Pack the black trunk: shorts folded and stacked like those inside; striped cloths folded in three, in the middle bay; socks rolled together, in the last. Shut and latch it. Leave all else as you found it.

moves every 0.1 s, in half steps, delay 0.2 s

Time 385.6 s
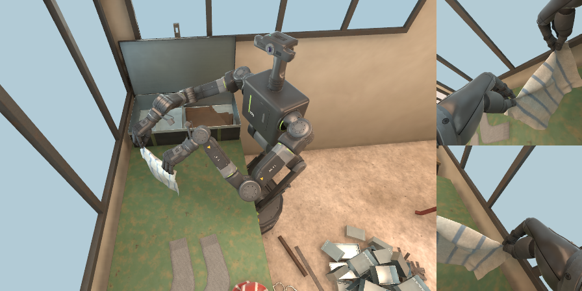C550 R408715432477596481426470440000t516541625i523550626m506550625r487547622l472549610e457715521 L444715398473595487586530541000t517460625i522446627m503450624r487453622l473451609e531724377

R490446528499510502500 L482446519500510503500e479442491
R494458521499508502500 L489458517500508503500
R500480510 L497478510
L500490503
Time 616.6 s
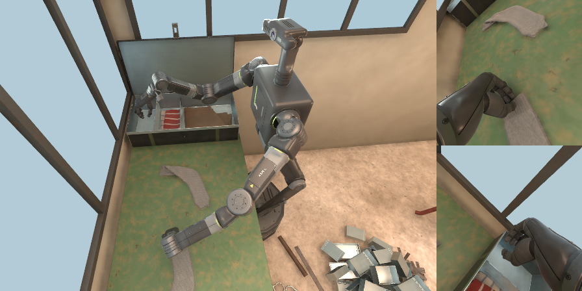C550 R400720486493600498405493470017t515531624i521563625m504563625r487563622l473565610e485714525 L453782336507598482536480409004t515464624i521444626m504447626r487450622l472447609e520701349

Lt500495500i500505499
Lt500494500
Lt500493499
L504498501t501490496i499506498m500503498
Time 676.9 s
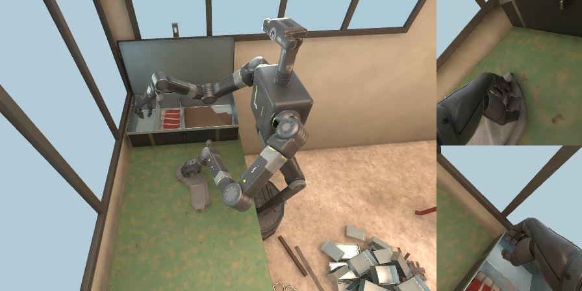C550 R400721486493600498405493470017t515531624i521563625m504563625r487563622l473565610e485714525 L462780434498600500600502491048t515485624i521421626m504422625r488421622l472419609e519714360

L496498502t500496500i500506500m500505500r500505500l500505500
L496498502t500496500i500506500m500505500r500506500l501505500
L496498499t500496500i500506500m500505500r500506500l501505500
L496498499499500502500t500495500i500506500m500505500r500506500l500505500
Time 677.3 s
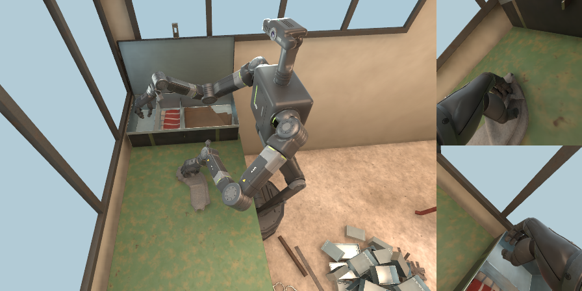C550 R400721486493600498405493470017t515531624i521563625m504563625r487563622l473565610e485714525 L461780434498600500600502491036t515479625i521428626m504428625r488427622l472426609e518713361

L496498499t500495500i500506500m500505500r500506500l500505500
L496498502t500495500i500506500m500505500r500506500l500505500
L494498501t500495500i500506500m500505500r500506500l500505500
L496498499500500503500t500495500i500506500m500505500r500506500l500505500
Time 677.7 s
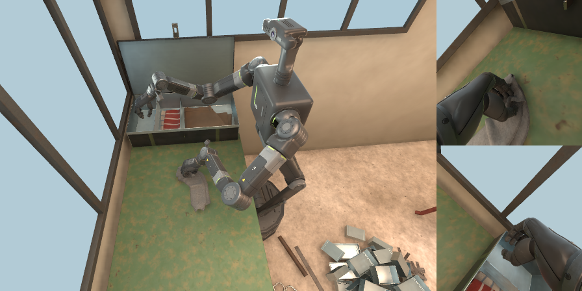C550 R400721486493600498405493470017t515531624i521563625m504563625r487563622l473565610e485714525 L460780434498600500600502491023t515473625i521436626m504435625r488435622l472432609e518713361

L496498499t499495500i500506500m500505500r500506500l500505500
L497498500t499495500i500507500m500505500r500506500l500506500
L496498502502500501500t500494500i500507500m500505500r500506500l500506500
L496498502500500503500t500494500i500508499m500505500r500506499l500506500
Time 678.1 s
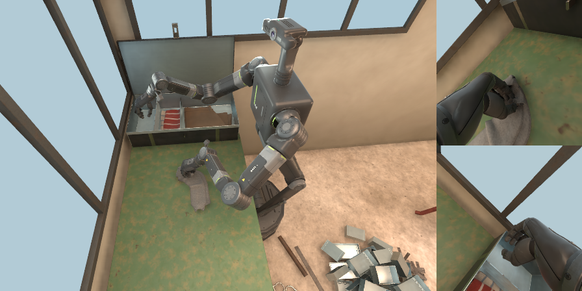C550 R400721486493600498405493470017t515531624i521563625m504563625r487563622l473565610e485714525 L459780434497600500600503491011t515467625i521443626m504441625r488443622l472439609e518713362

L497500500500500503500t500494500i500506498m500505500r500506499l500506500
L497498500500500503500t500493500m500506500l500506500
L497498500500500503500t500491499m500506500l501505500
Lt501488496i499505498m500503498r500501500
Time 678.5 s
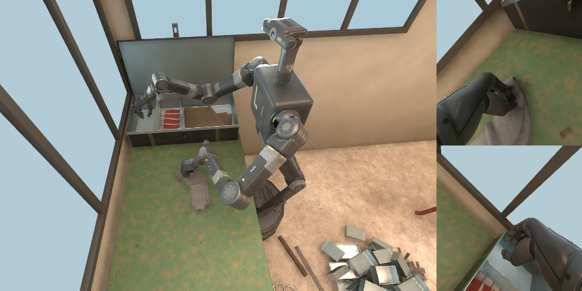C550 R400721486493600498405493470017t515531624i521563625m504563625r487563622l473565610e485714525 L457780435495600500599505491000t515463626i521449626m504447626r488451621l472446610e517714362

Lt503473489i498514494m501506496
Lt505461480i497522490m501510494
Lt507459477i497524488m501512494
Lt507465479
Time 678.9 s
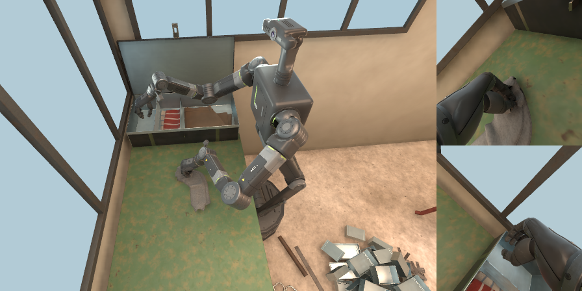C550 R400721486493600498405493470017t515531624i521563625m504563625r487563622l473565610e485714525 L457780435494600500599506491000t514460625i521449626m504449626r488453621l473451610e517714362

Lt506470481
hold
Lt507470482
hold
L501494498500500503500
L500484500
L497474500501500506500
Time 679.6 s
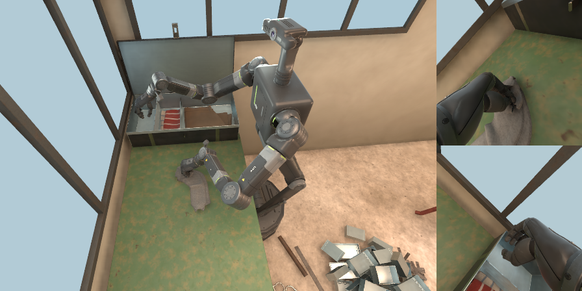C550 R400721486493600498405493470017t515531624i521563625m504563625r487563622l473565610e485714525 L457780435494600500599506491000t513449622i521454624m503451625r488453621l473451610e517714362

L491464498501502508500
L488462498501502508500e492482491
L483462499501502506500
L479468501
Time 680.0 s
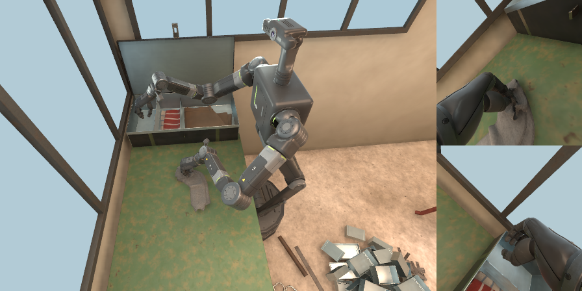C550 R400721486493600498405493470017t515531624i521563625m504563625r487563622l473565610e485714525 L456776435491600501599510490000t513449622i521454624m503451625r488453621l473451610e518713361

L473470502498502496500t502505502i500498501m501500500r500496500l500496500
L468472502499502492500
L462476503499502489500t502504501
L465482503499502492500t501507501i500498501m500499500
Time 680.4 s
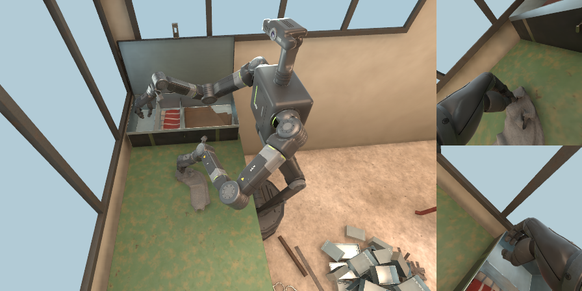C550 R400721486493600498405493470017t515531624i521563625m504563625r487563622l473565610e485714525 L451769435489599501599511489000t513449622i521453625m503450625r488452621l473451609e515709361

L470486502499502494500i501498501
L482492501501500496500t501504500
L492494501t500505501
L498496499500500500500t500503500i501498500
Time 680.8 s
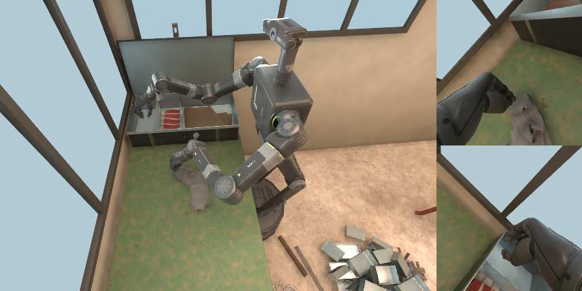C550 R400721486493600498405493470017t515531624i521563625m504563625r487563622l473565610e485714525 L444766435496600500599504487000t513451622i522452625m503450625r488449621l473447610e510705364

Li501498501m499499501
Lt499503500
Li501497501
Lt499503500m499498501
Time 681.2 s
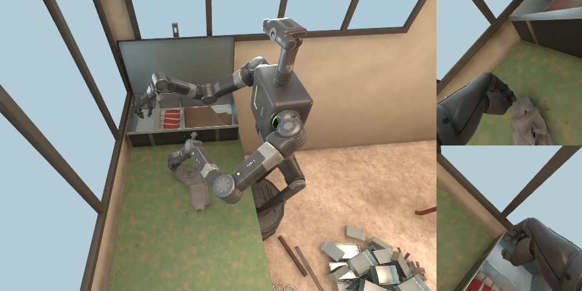C550 R400721486493600498405493470017t515531624i521563625m504563625r487563622l473565610e485714525 L442765435497600501599504488000t513452621i523452625m503450625r488449621l473447610e509704364

L503500500i502496501
Lt499503500
L503500500
Lt498503501
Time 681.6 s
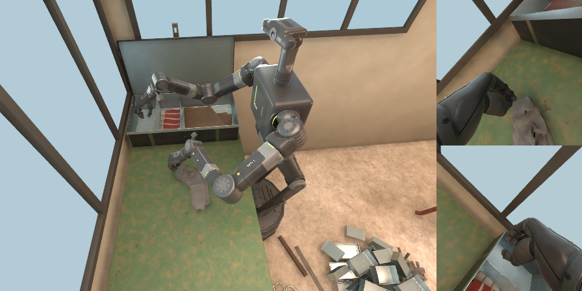C550 R400721486493600498405493470017t515531624i521563625m504563625r487563622l473565610e485714525 L442765435496600501599504488000t513453620i524450625m502450625r488449621l473447610e509704364

Lt498502501
Li499501500
Lt499495498i498504499m500501499l500499500
L503498500500502500500t499506501i499497501m500494501r499494501l498492502
L503498500498504499500t498526503i501479503m500477502r499482502l497481502
L504498501500506497500t498538502i500467501m500469501r499473501l499472500
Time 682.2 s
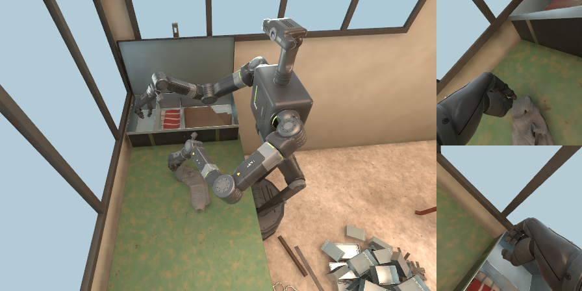C550 R400721486493600498405493470017t515531624i521563625m504563625r487563622l473565610e485714525 L443766435496600501599504488000t512454620i524449626m502449626r488449621l473447610e509705364

L503500502500506497500t500531501i499475500m500475500r501475499l501478499
L503502502500506497500t502517500i498484498m502486498l501486498
L505502504500506497500t502506500i498493498r501492499l502493498
L506502502498508496500t502501501
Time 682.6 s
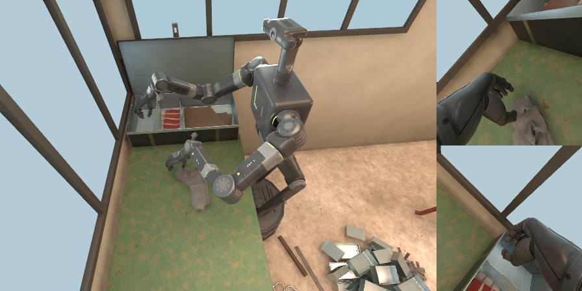C550 R400721486493600498405493470017t515531624i521563625m504563625r487563622l473565610e485714525 L443766435498600500599502484052t510487623i524421628m502419627r487422623l471420611e509704364

L504504501498508496500i499499499
L503504502500508497500l500499500e494490501
L502506501500506497500t501499500
L503506500500508497500
